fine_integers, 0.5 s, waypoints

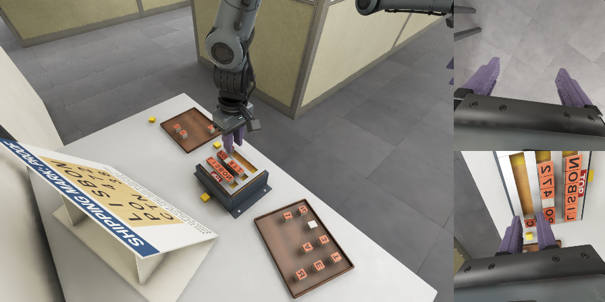R 51 -538 113, 0 0 -100, -35 -94 0, 26. L 532 -58 217, 0 0 -100, 0 100 0, 94. Camera 257 -915 561, -34 57 -74, 87 50 -2
5063,-53794,11309,30919,-5546,25,2574,53199,-5791,21712,-3,31405,-7,9400

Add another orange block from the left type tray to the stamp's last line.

5049,-53704,11555,30911,-5686,6,2574,53154,-5763,21683,-6,31412,-2,9400
